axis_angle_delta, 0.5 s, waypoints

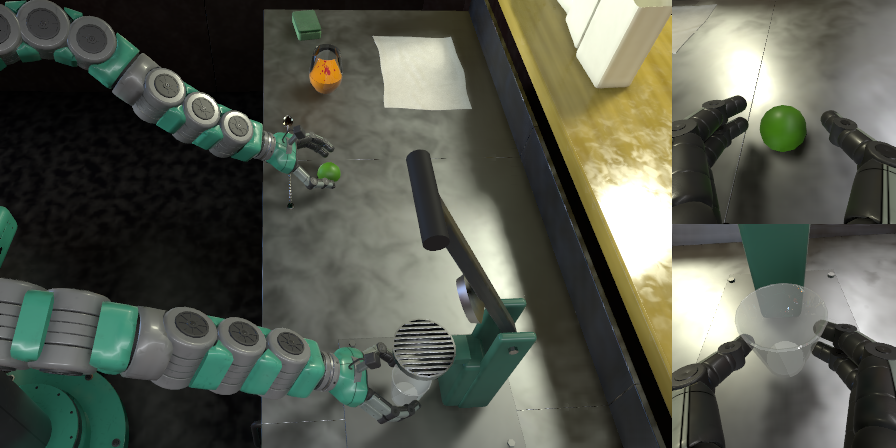R 981 -134 947, 87 7 -49, 9 -100 0, 55, tips 0 -37 146, 12 36 146, -12 34 147. L 840 372 930, 84 17 -52, 11 -98 -13, 71, tips 0 45 146, 12 -43 146, -12 -43 146. Camera 818 -505 1885, 4 60 -80, 100 1 5

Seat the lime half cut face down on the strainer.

right position: -2.8 -0.3 0.5; gripper: 7.8; thumb: 0.0 -1.1 0.0; index: 0.0 1.2 0.0; middle: 0.0 1.3 0.0
left position: 0.3 0.0 -1.3; rotation: 0.73 -0.66 0.19 0.1; gripper: 5.5; thumb: 0.0 -1.1 0.0; index: 0.0 1.0 0.0; middle: 0.0 1.0 0.0
